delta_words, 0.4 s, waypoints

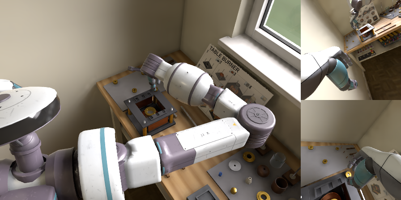R 20 942 941, -1 100 1, 28 -1 96, 30, tips 18 33 152, 34 83 154, 9 83 154. L -578 845 717, 0 100 1, -75 1 -66, 58, tips 21 -19 153, 30 -97 154, 6 -97 155. Base. Camera 1100, 0 75 66, 100 0 0

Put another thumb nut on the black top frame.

R left 106 up 3 near 16 ccw 28 open 5t503497501i499503500m500502501 L right 0 close 1t500500500i501500500m500500499
